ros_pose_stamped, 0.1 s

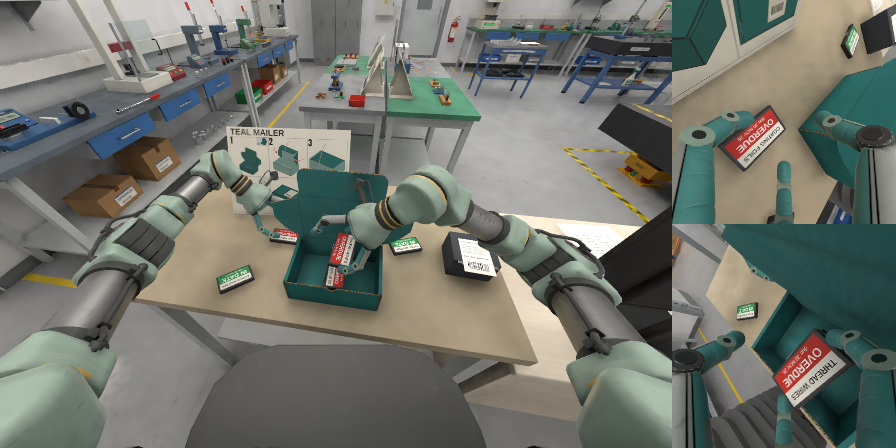R 451 0 170, 21 62 -76, -4 -77 -64, 103, tips 0 -57 146, 52 30 146, -53 31 146. L 616 159 76, -10 -63 -77, -13 -75 64, 78, tips 0 47 147, 40 -23 147, -41 -23 147. Base. Head 0 45. Camera 109 0 579, 70 0 -71, 0 -100 0
right_pose: {position: {x: 0.4513, y: 0.0000, z: 0.1700}, orientation: {x: -0.936, y: 0.056, z: -0.090, w: 0.336}}
right_gripper: {position: 0.1026}
right_thumb: {thumb_x: 0.0000, thumb_y: -0.0568, thumb_z: 0.1464}
right_index: {index_x: 0.0520, index_y: 0.0303, index_z: 0.1465}
right_middle: {middle_x: -0.0526, middle_y: 0.0307, middle_z: 0.1463}
left_pose: {position: {x: 0.6157, y: 0.1594, z: 0.0762}, orientation: {x: 0.936, y: -0.079, z: -0.026, w: 0.341}}
left_gripper: {position: 0.0776}
left_thumb: {thumb_x: 0.0000, thumb_y: 0.0468, thumb_z: 0.1468}
left_index: {index_x: 0.0404, index_y: -0.0234, index_z: 0.1468}
left_middle: {middle_x: -0.0406, middle_y: -0.0234, middle_z: 0.1468}
base: {forward: 0.0000, left: 0.0000, turn_left: 0.000}
head: {pan: -0.001, tilt: 0.785}

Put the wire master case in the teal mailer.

right_pose: {position: {x: 0.4586, y: 0.0142, z: 0.1095}, orientation: {x: -0.936, y: 0.052, z: -0.091, w: 0.335}}
right_gripper: {position: 0.0871}
right_thumb: {thumb_x: 0.0000, thumb_y: -0.0570, thumb_z: 0.1463}
right_index: {index_x: 0.0048, index_y: 0.0233, index_z: 0.1374}
right_middle: {middle_x: -0.0055, middle_y: 0.0228, middle_z: 0.1373}
left_pose: {position: {x: 0.6154, y: 0.1595, z: 0.0761}, orientation: {x: 0.936, y: -0.079, z: -0.026, w: 0.341}}
left_gripper: {position: 0.0778}
left_thumb: {thumb_x: 0.0000, thumb_y: 0.0467, thumb_z: 0.1469}
left_index: {index_x: 0.0406, index_y: -0.0235, index_z: 0.1470}
left_middle: {middle_x: -0.0406, middle_y: -0.0234, middle_z: 0.1470}
base: {forward: 0.0001, left: 0.0001, turn_left: 0.000}
head: {pan: 0.000, tilt: 0.785}
